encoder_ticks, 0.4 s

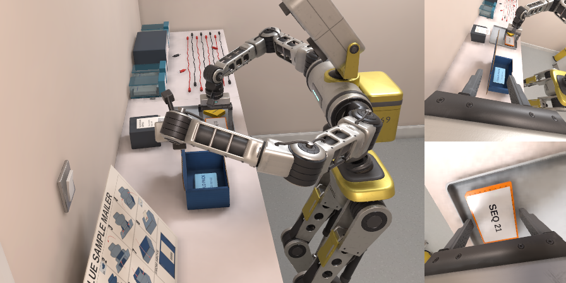R joints 94 71 -107 108 -92 78 -53, 402 -343 907, -1 0 -100, 100 -1 -1, 98. L joints 104 49 -89 66 -34 85 -68, 525 195 1184, -1 -82 -57, -100 0 0, 52. Torso joints 422. Base. Camera 485 1296 1823, -3 -85 -52, -100 6 -4
3122,2852,835,3273,1000,2934,1449,98,3234,2601,1039,2797,1657,3012,1279,52,422,0,0,2048

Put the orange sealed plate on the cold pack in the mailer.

3111,2851,831,3271,992,2920,1450,98,3234,2601,1039,2797,1657,3012,1279,52,422,0,0,2048
